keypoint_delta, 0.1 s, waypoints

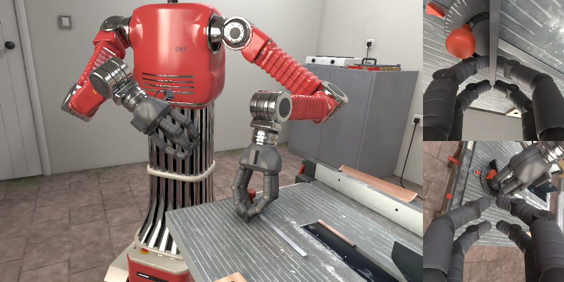R -48 225 638, 75 66 -11, 48 -64 -60, 6, tips 18 -11 147, 18 11 147, -18 11 146, -18 -11 146. L 100 348 579, -16 95 -28, 81 -3 -58, 1, tips 18 7 146, 18 -10 146, -18 -10 145, -18 7 145. Camera 1039, 1 31 95, 100 -2 0

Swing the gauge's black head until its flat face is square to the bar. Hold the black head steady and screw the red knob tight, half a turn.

R500500500498503503502497497i500499500m500500501r500500501 L500503499496501503503501498t500470480i500542468m500541470r500460470
